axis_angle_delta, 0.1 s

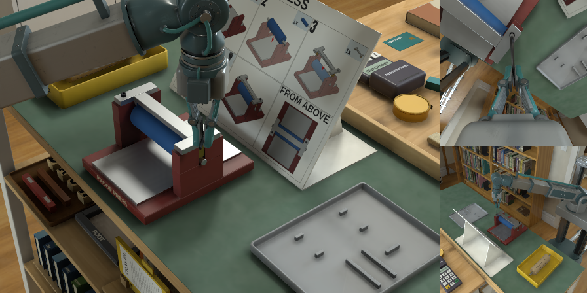R 624 -361 162, 0 1 -100, 67 -74 0, 3. Base. Camera 70 -1090 832, 50 62 -60, 78 -62 0

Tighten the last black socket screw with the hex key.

position: 0.1 0.1 0.9; rotation: 0.00 0.00 1.00 1.0; gripper: 0.0
base: 0.0 0.0 0.0
